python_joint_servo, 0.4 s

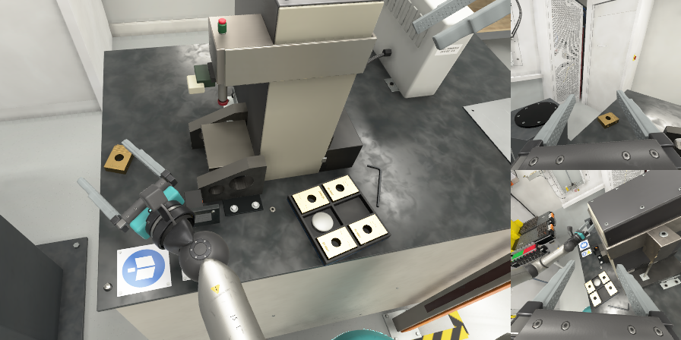R joints 74 18 -43 100 -89 82 16, 397 110 370, 3 79 -62, 87 -33 -37, 80. L joints -17 37 21 97 -42 -23 -86, 422 571 142, 82 58 -4, 57 -80 20, 80. Torso joints 400. Camera 55 441 623, 54 -18 -82, -22 -97 7
right.servo_j([1.285, 0.311, -0.751, 1.743, -1.545, 1.436, 0.272])
right.gripper.move(0.080)
left.servo_j([-0.303, 0.648, 0.369, 1.684, -0.732, -0.401, -1.508])
left.gripper.move(0.080)
torso.move(0.400)

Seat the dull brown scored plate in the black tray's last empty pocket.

right.servo_j([1.286, 0.311, -0.751, 1.742, -1.544, 1.437, 0.271])
left.servo_j([0.161, 0.796, -0.073, 1.395, -0.356, -0.754, -1.781])
